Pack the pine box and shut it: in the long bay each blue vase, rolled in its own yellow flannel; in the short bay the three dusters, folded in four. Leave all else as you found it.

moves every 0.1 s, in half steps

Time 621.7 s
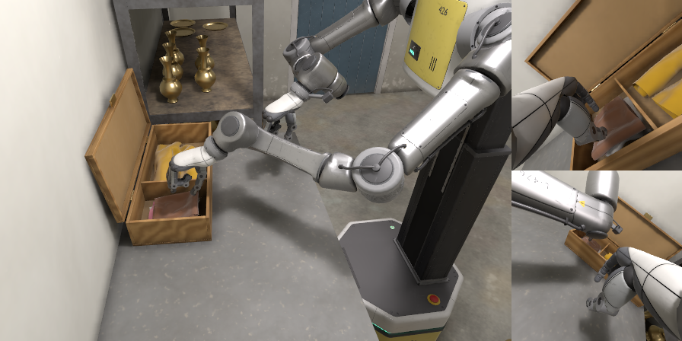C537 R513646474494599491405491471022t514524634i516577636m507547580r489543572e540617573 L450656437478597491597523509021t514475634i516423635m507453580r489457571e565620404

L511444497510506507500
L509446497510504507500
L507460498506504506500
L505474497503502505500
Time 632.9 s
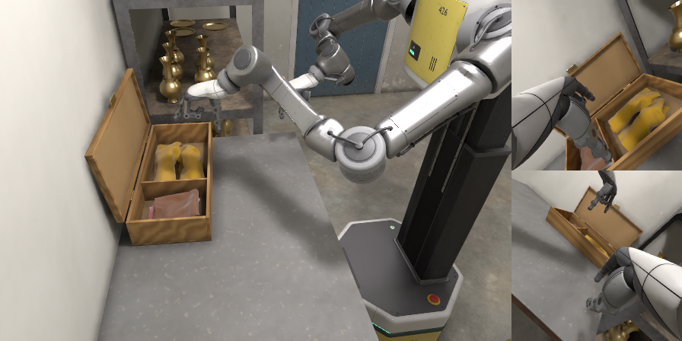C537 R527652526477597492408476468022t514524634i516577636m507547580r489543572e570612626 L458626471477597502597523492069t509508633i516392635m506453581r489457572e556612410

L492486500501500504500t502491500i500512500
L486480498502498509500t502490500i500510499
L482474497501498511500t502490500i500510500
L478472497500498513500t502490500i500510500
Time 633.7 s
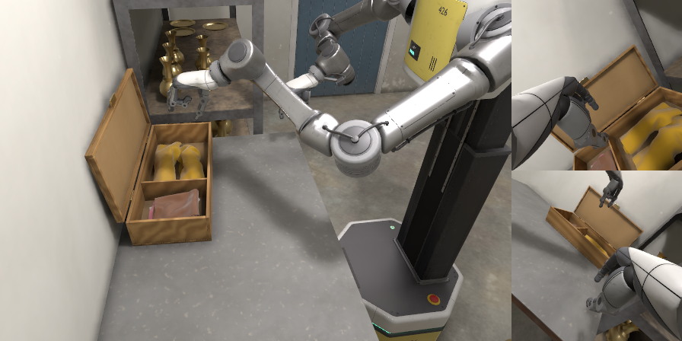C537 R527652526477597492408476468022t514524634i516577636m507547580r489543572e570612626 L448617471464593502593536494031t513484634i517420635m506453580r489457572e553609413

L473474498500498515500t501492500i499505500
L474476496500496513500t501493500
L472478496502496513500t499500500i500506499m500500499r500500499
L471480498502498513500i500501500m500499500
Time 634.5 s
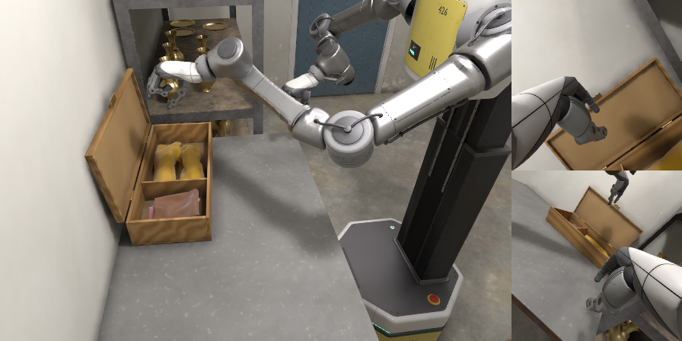C537 R527652526477597492408476468022t514524634i516577636m507547580r489543572e570612626 L435608470447585501585553498016t515473634i517428635m507453580r489457570e550606418

L470486497503498511500t500501500i500497500m500500501r500500501
L470486497500500513500m500500501
L470486497500500513500
L470486497501500511500
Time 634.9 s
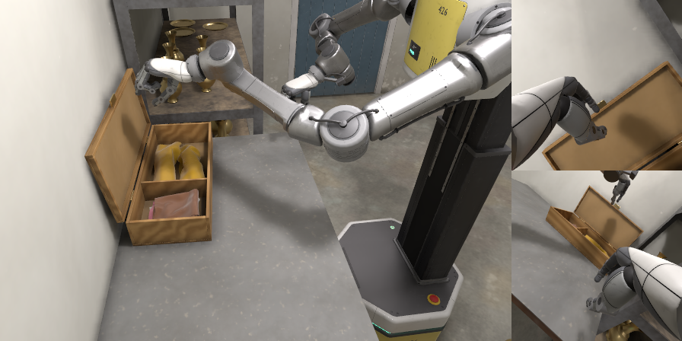C537 R527652526477597492408476468022t514524634i516577636m507547580r489543572e570612626 L427605470440580501580560498018t515474634i517426635m507453580r489457571e548605421

L468490496501500511500
L468490496501500511500
L470490495501500511500
L474492496502500509500
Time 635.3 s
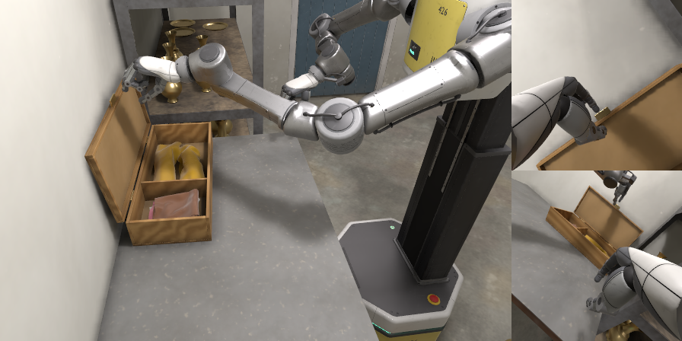C537 R527652526477597492408476468022t514524634i516577636m507547580r489543572e570612626 L419603470435576501576565499018t515474634i517426635m507453580r489457571e546603426

L482496497500500506500
L490494497500500506500
L497496497
hold
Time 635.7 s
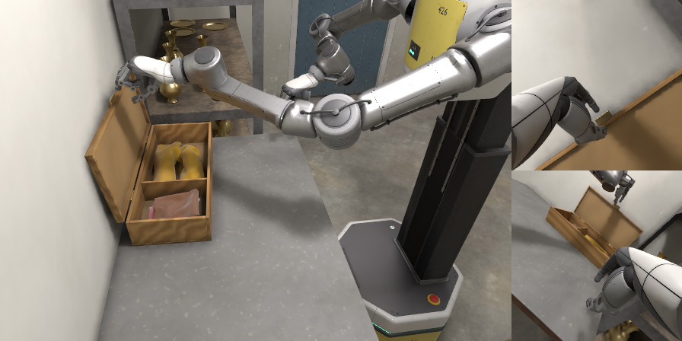C537 R527652526477597492408476468022t514524634i516577636m507547580r489543572e570612626 L416603469432573501573568499018t515474634i517426635m507453580r489457571e545602429

hold
hold
L501496498
L499496498
L497498497
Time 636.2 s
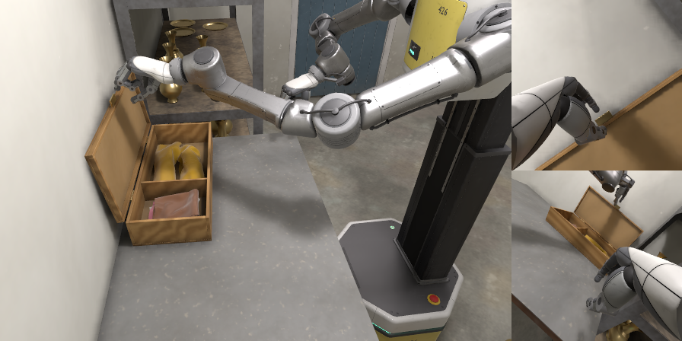C537 R527652526477597492408476468022t514524634i516577636m507547580r489543572e570612626 L415603469432573501573568499018t515474634i517426635m507453580r489457571e545602429

L494500498
L492498498
L492498498499500502500
L491500495499498502500
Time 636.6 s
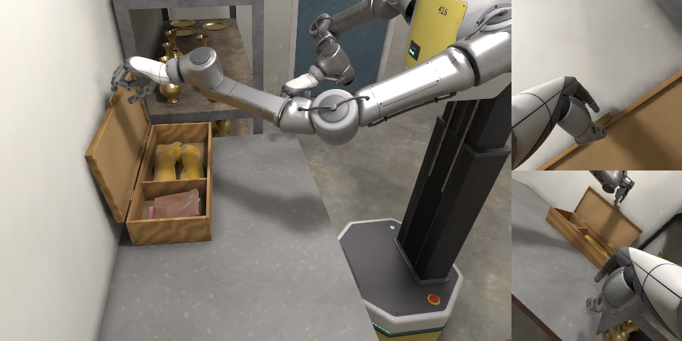C537 R527652526477597492408476468022t514524634i516577636m507547580r489543572e570612626 L413603469431573501573569499018t515474634i517426635m507453580r489457571e544600431

L493500496
L492498498
L492498498501500502500
L492500498
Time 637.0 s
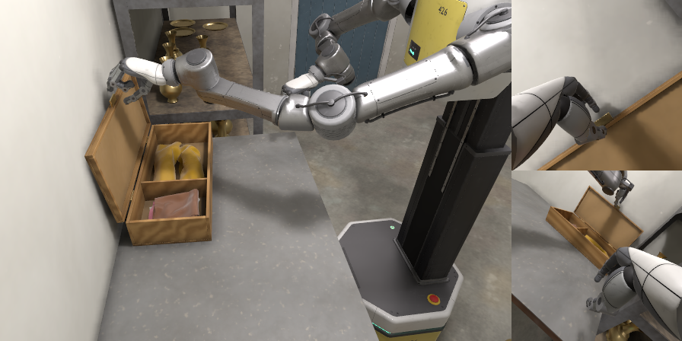C537 R527652526477597492408476468022t514524634i516577636m507547580r489543572e570612626 L410603469431572501572569499018t515474634i517426635m507453580r489457571e543599434

L494504494
L495504496
L497504497
L499504498
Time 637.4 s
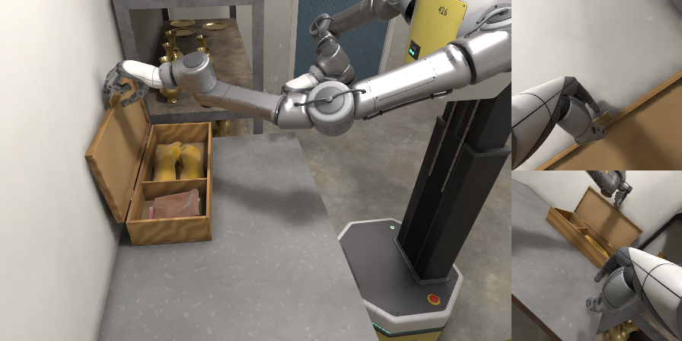C537 R527652526477597492408476468022t514524634i516577636m507547580r489543572e570612626 L408605469431572501572569499018t515474634i517426635m507453580r489457571e543598437

L499506496
L501508498
L502508499
L505508497
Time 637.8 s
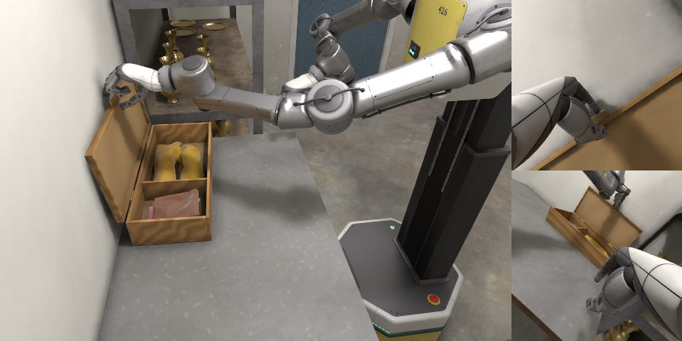C537 R527652526477597492408476468022t514524634i516577636m507547580r489543572e570612626 L407607469430572501572570499018t515474634i517426635m507453580r489457571e543598438

L505506497
L505504497
hold
hold
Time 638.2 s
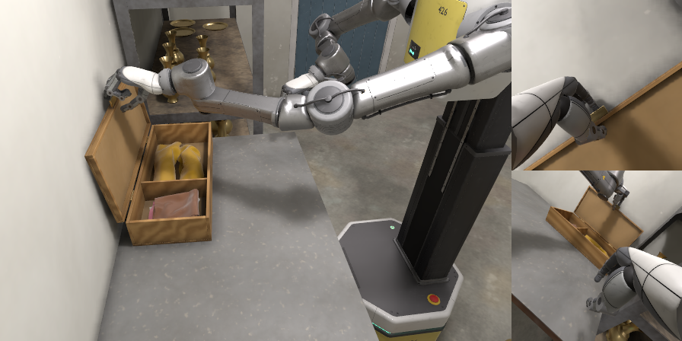C537 R527652526477597492408476468022t514524634i516577636m507547580r489543572e570612626 L407609469431572501572569499018t515474634i517426635m507453580r489457571e543599439

hold
hold
hold
L505494497
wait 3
L507498498
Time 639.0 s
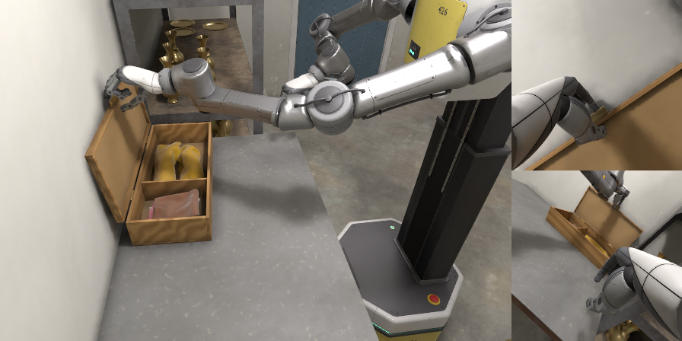C537 R527652526477597492408476468022t514524634i516577636m507547580r489543572e570612626 L407608469431572501572569499018t515474634i517426635m507453580r489457571e543598439

L511498497
L513496498501500498500
L515494498
L515496498499500496500i499500500
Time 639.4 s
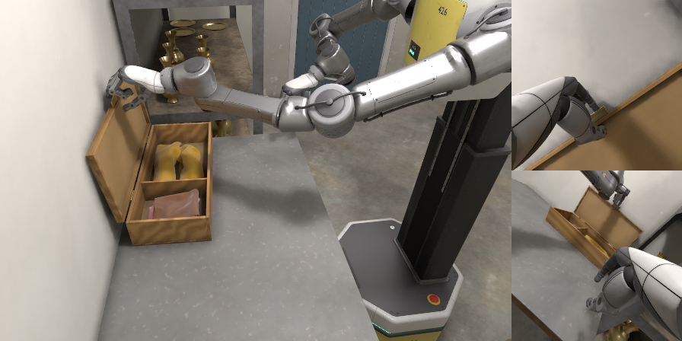C537 R527652526477597492408476468022t514524634i516577636m507547580r489543572e570612626 L409608469431572501572569499019t515474634i517425635m507453580r489457571e544600436

L515496498e500496487
L515494498
L515494498501500498500i500501500
L515496498501500496500
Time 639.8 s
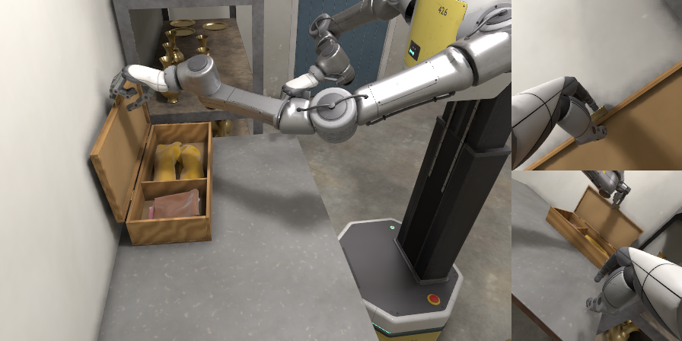C537 R527652526477597492408476468022t514524634i516577636m507547580r489543572e570612626 L412608469433574501574567499019t515474634i516424635m507453580r489457571e544600433

L515496500499500496500i500502500
L515496500
L515496500501500498500
L515496498501500496500i500502500
